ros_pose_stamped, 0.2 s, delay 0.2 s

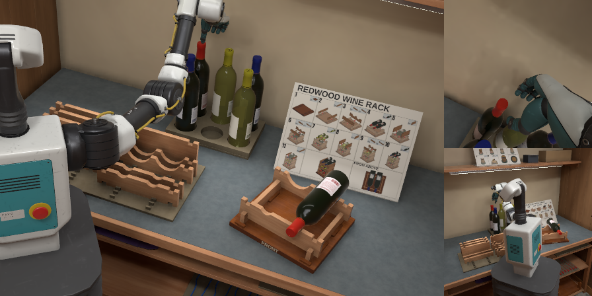R 584 -641 360, 27 3 -96, 77 -61 20, 48, tips 16 18 124, 21 80 125, 5 82 125, -12 83 122, -28 85 109. Base. Camera -1091 -21 1262, 73 -32 -61, -33 -94 10
pose: {position: {x: 0.5845, y: -0.6413, z: 0.3596}, orientation: {x: 0.887, y: 0.439, z: 0.131, w: 0.048}}
gripper: {position: 0.0481}
thumb: {thumb_x: 0.0157, thumb_y: 0.0179, thumb_z: 0.1243}
index: {index_x: 0.0210, index_y: 0.0796, index_z: 0.1248}
middle: {middle_x: 0.0045, middle_y: 0.0823, middle_z: 0.1249}
ring: {ring_x: -0.0122, ring_y: 0.0827, ring_z: 0.1218}
little: {little_x: -0.0277, little_y: 0.0847, little_z: 0.1090}
base: {forward: 0.0000, left: 0.0000, turn_left: 0.000}

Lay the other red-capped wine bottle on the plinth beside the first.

pose: {position: {x: 0.5956, y: -0.6395, z: 0.3552}, orientation: {x: 0.939, y: 0.298, z: 0.169, w: 0.031}}
gripper: {position: 0.0559}
thumb: {thumb_x: 0.0154, thumb_y: 0.0116, thumb_z: 0.1246}
index: {index_x: 0.0210, index_y: 0.0823, index_z: 0.1250}
middle: {middle_x: 0.0045, middle_y: 0.0828, middle_z: 0.1251}
ring: {ring_x: -0.0122, ring_y: 0.0825, ring_z: 0.1218}
base: {forward: -0.0001, left: 0.0000, turn_left: 0.000}
